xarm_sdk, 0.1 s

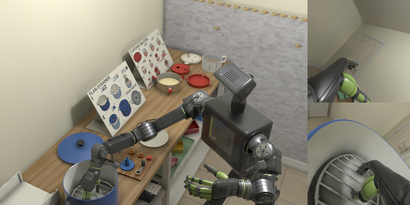R 670 -215 31, 0 -1 -100, 86 51 -1, 52, tips 15 12 124, 24 79 125, 6 79 125, -10 43 56, -22 42 51. L 463 265 500, 33 -94 0, -92 -32 -24, 96, tips 15 12 123, 21 -106 124, 4 -106 125, -13 -107 122, -28 -104 102. Base. Camera 1059 904 1400, -44 -68 -58, -84 54 1
right.set_servo_cartesian([670.1, -215.0, 31.3, -179.6, 0.5, 120.5])
right.set_gripper_position(461)
right.move_thumb(15.2, 12.3, 124.4)
right.move_index(23.7, 79.3, 125.3)
right.move_middle(5.7, 79.5, 125.4)
right.move_ring(-10.1, 43.3, 55.7)
right.move_little(-22.0, 41.8, 50.8)
left.set_servo_cartesian([463.4, 265.4, 499.9, -90.8, -75.9, -160.0])
left.set_gripper_position(850)
left.move_thumb(15.0, 12.0, 123.1)
left.move_index(21.1, -105.6, 124.2)
left.move_middle(4.0, -106.2, 125.3)
left.move_ring(-12.6, -106.9, 121.5)
left.move_little(-28.1, -104.4, 102.2)
base.move(0.0, 0.0, 0.0)

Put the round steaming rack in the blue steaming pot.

right.set_servo_cartesian([671.0, -216.0, 34.0, -179.2, 0.4, 120.4])
right.set_gripper_position(331)
right.move_thumb(15.0, 21.3, 123.8)
right.move_index(22.8, 74.6, 124.4)
right.move_middle(5.3, 76.3, 125.1)
right.move_ring(-10.2, 43.5, 55.5)
right.move_little(-21.6, 41.8, 50.8)
left.set_servo_cartesian([463.7, 265.4, 499.9, -90.9, -75.8, -160.0])
base.move(-0.1, 0.0, 0.0)
